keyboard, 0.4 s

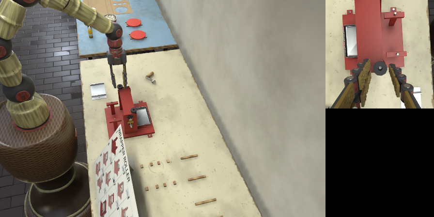R -187 971 1046, 5 97 -23, -97 -1 -23, 38. Base. Camera 1176, 3 74 67, 100 -4 0

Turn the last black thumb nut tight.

> a2 r1 s4 i3 q40 j2
